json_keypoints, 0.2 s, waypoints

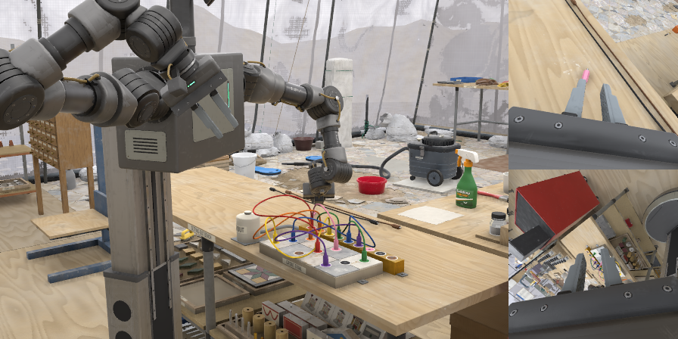R 359 -361 506, 37 47 -80, -70 -42 -57, 24. L 161 708 79, -30 78 -55, 93 37 2, 24. Base. Camera 882 -1325 659, -42 88 -21, 90 43 -2
{"right": {"points": [314.1, -417.3, 601.9, 374.3, -351.8, 518.3, 343.3, -370.4, 493.1]}, "left": {"points": [197.8, 614.9, 144.6, 181.9, 716.6, 79.0, 141.0, 700.1, 78.2]}, "base": [0.0, 0.0, 0.000]}

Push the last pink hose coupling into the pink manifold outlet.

{"right": {"points": [313.0, -417.1, 602.1, 373.2, -351.6, 518.5, 342.3, -370.2, 493.3]}, "left": {"points": [192.1, 626.2, 118.7, 172.7, 728.6, 55.2, 132.1, 711.3, 55.2]}}
